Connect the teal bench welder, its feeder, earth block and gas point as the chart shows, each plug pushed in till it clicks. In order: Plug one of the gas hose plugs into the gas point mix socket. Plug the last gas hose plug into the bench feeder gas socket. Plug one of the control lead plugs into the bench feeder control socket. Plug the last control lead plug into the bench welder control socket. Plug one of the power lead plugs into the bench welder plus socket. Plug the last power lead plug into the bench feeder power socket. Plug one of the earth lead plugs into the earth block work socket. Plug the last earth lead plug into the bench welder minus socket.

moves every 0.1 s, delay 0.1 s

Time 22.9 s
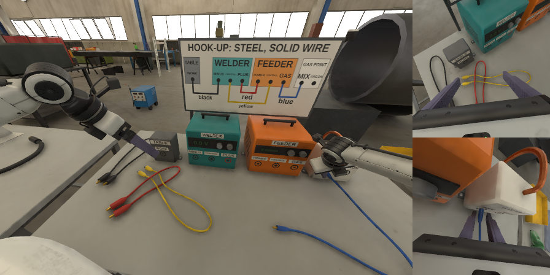C535 R631617350553578533584448487029e601540257 L444575344527588540583500444128e369541275 E526535

R501484492
R495478486500496501500
R485480481499490503500
R474487479497483506500
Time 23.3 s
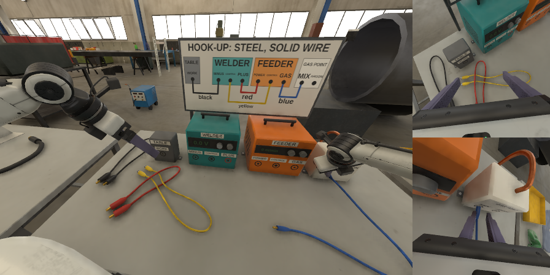C535 R630611347552578534585448490029e605535253 L444575344527588540583500444128e369541275 E526535

R464497479496478507500e523487468
R459504479495475508500e519493472
R458507479494474508500e515497476
R458507479493473508500
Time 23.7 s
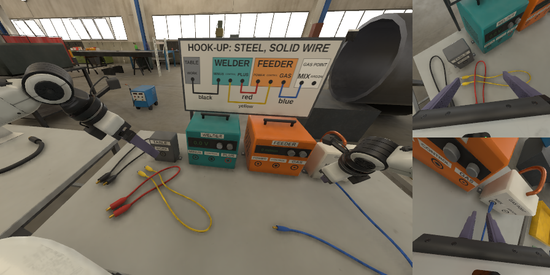C535 R616609337532584543588457520029e615530239 L444575344527588540583500444128e369541275 E526535

R457506478493473507500
R457506477493474506500
R458507476492474506500
R459506476491474505500e501502499
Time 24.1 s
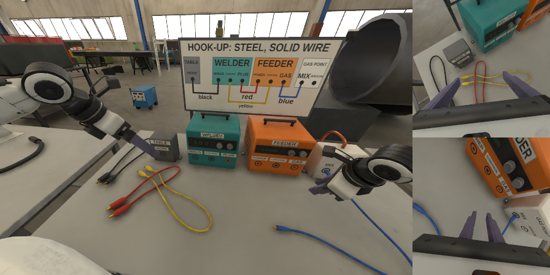C535 R597611327506591542576469557029e620530232 L444575344527588540583500444128e369541275 E526535

R458505476491474504500e499502503
R459506474490474504500e497503507
R460506473490474503500e495502510
R461505475491474502500e492502515
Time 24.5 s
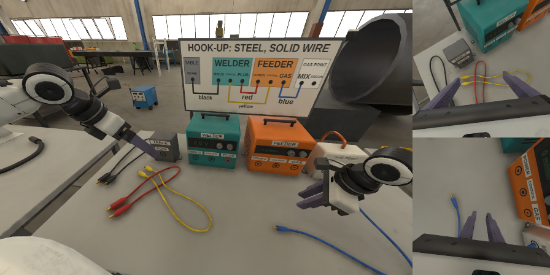C535 R579614316486595527548483586029e620532232 L444575344527588540583500444128e369541275 E526535

R463505475491475501500
R469504478491479500500
R477503483493484500500
R486502490496490500500
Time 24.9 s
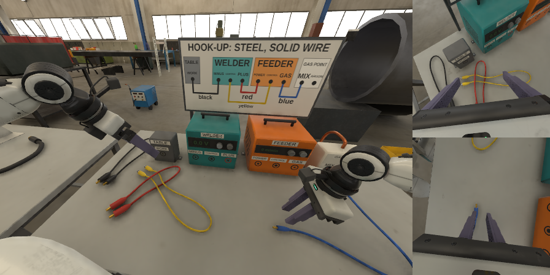C535 R563616305478597506513497599029e616532239 L444575344527588540583500444128e369541275 E526535

R494501496
hold
hold
hold
R503504500500500504500
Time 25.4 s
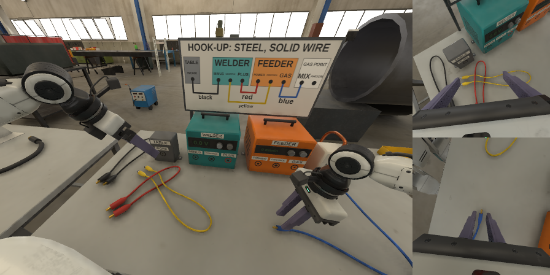C535 R559616302478598501504500600029e614533241 L444575344527588540583500444128e369541275 E526535

R504508500501501509500
R505511500501502514500
R507513501501502516500 L500500500
R507517500501501514500
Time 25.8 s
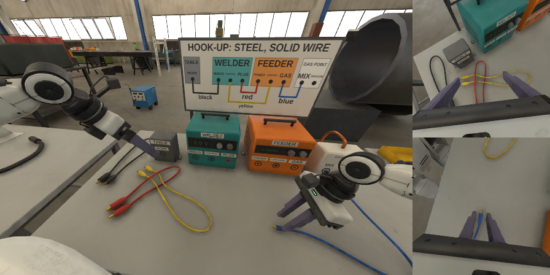C535 R560619302466594502506500600029e618538237 L444575344527588540583500444128e369541275 E526535

R505519500501501511500e504519491
R502518500501501506500e501511497
R501517500
R500510500500500500500
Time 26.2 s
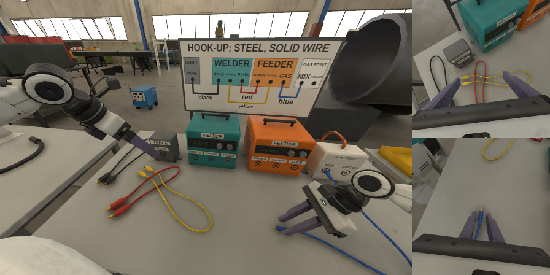C535 R563627302451587503507500600029e620547232 L444575344527588540583500444128e369541275 E526535

hold
hold
R500500500500500500471
hold
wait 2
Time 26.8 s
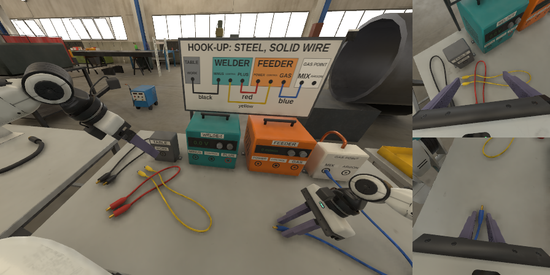C535 R563630302451587503507500600029e620548233 L444575344527588540583500444128e369541275 E526535

hold
hold
hold
hold
R502487501500501496500
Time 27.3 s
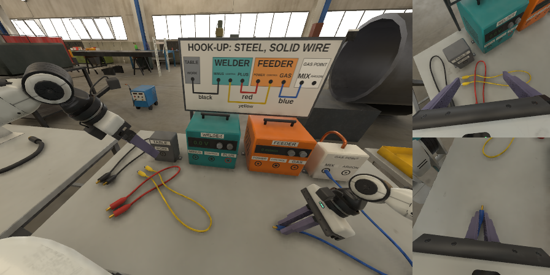C535 R563630302451587503507500600013e620548233 L444575344527588540583500444128e369541275 E526535

R505475505500504493500
R511475516503512492500
R518483525505521492500
R522490530506525492500e500482499
